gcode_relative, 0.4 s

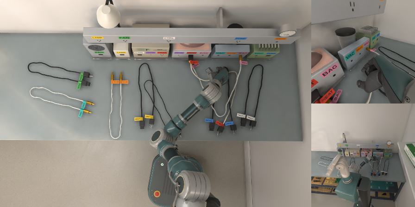R -23 -717 896, 29 -51 -81, -86 -50 0, 17, tips 15 25 125, 15 69 126, 7 44 74, -10 40 64, -21 39 59. Base. Camera 224 -318 2125, 2 -13 -99, -98 -18 0

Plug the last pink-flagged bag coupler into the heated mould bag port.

G91 G1 X16.9 Y0.0 Z-3.6 A-0.1 B-2.0 C1.5 S7.9
M100 (thumb) 0.2 6.6 -0.2
M100 (index) 0.2 -7.8 -0.1
M100 (ring) 0.2 -0.1 1.5
